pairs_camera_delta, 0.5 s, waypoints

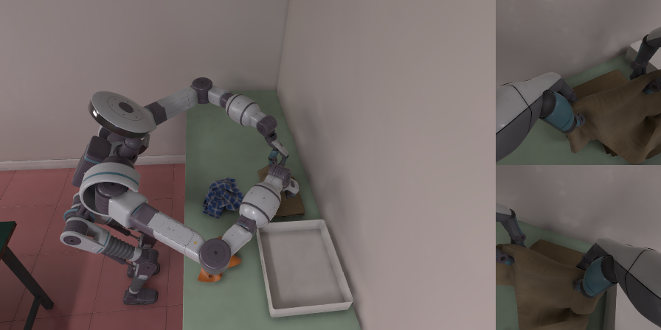R 166 142 1642, -36 44 82, 93 16 32, 4, tips 22 47 152, 30 72 154, 6 71 153. L 141 16 1771, -31 85 43, -93 -17 -33, 3, tips 23 -47 152, 29 -71 154, 6 -70 154. Base. Camera 1371, 6 -72 -69

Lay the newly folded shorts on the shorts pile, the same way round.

R: position x=+53 y=+17 z=+27 rotation rx=+0.1 ry=+0.3 rz=-0.1 grip=-4 thumb thumb_x=+1 thumb_y=+20 thumb_z=-8 index index_x=+0 index_y=-13 index_z=-5 middle middle_x=+1 middle_y=-5 middle_z=-3 | L: position x=+53 y=+19 z=+28 rotation rx=+0.2 ry=+0.3 rz=-0.3 grip=-3 thumb thumb_x=+2 thumb_y=-21 thumb_z=-8 index index_x=+0 index_y=+16 index_z=-6 middle middle_x=+1 middle_y=+5 middle_z=-2 | base forward=+0 left=+0 turn_left=+0.0
